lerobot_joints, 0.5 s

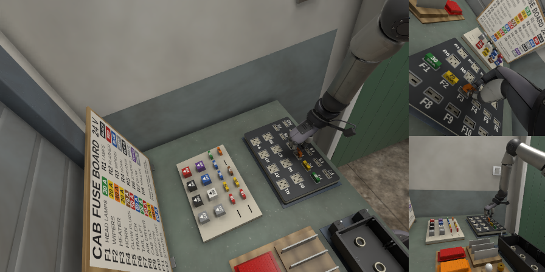R joints 140 40 -53 117 -74 44 23, 297 -449 68, 0 0 -100, 100 -6 0, 0, tips 13 30 105, 14 48 106, 5 37 54, -9 36 48. Torso joints 825. Base. Camera 619 -99 737, -7 -64 -77, -93 32 -19
{"j1.pos": 140.3, "j2.pos": 39.7, "j3.pos": -52.5, "j4.pos": 116.7, "j5.pos": -74.3, "j6.pos": 43.8, "j7.pos": 22.6, "grip.pos": 0, "thumb_x.pos": 13.2, "thumb_y.pos": 30.5, "thumb_z.pos": 104.7, "index_x.pos": 14.3, "index_y.pos": 47.5, "index_z.pos": 105.8, "middle_x.pos": 5.2, "middle_y.pos": 37.0, "middle_z.pos": 54.4, "ring_x.pos": -8.5, "ring_y.pos": 35.6, "ring_z.pos": 48.2, "t1.pos": 824.8, "forward.pos": 0.0, "left.pos": 0.0, "turn_left.pos": 0.0}

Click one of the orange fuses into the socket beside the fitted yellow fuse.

{"j1.pos": 138.9, "j2.pos": 41.3, "j3.pos": -51.1, "j4.pos": 115.7, "j5.pos": -72.7, "j6.pos": 43.4, "j7.pos": 21.2, "grip.pos": 0, "thumb_x.pos": 15.2, "thumb_y.pos": 39.5, "thumb_z.pos": 101.7, "index_x.pos": 14.8, "index_y.pos": 39.5, "index_z.pos": 103.1, "middle_x.pos": 5.2, "middle_y.pos": 36.9, "middle_z.pos": 55.1, "ring_x.pos": -8.5, "ring_y.pos": 35.6, "ring_z.pos": 48.1, "t1.pos": 824.8, "forward.pos": 0.0, "left.pos": -0.1, "turn_left.pos": 0.0}
